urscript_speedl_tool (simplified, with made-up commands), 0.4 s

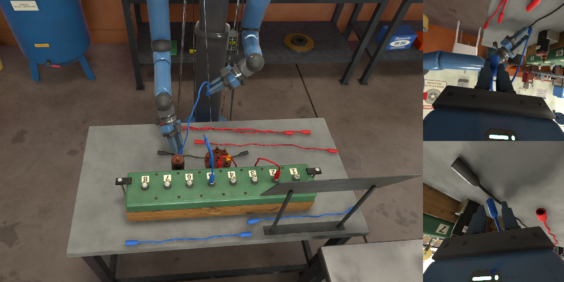R -95 1195 875, 29 77 -56, 50 38 78, 36. L 47 992 1056, -81 55 -20, 23 0 -97, 17. Base. Camera 2038, 4 79 61, 100 -5 0

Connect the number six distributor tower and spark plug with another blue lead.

right: speedl(in_tool([-0.005, -0.006, 0.029, 0.17, 0.06, -0.22]), a=5)
right: rq_move(255)
left: speedl(in_tool([0.000, 0.000, 0.000, 0.00, 0.00, 0.00]), a=5)
left: rq_move(254)
set_base([0.000, 0.000, 0.000])
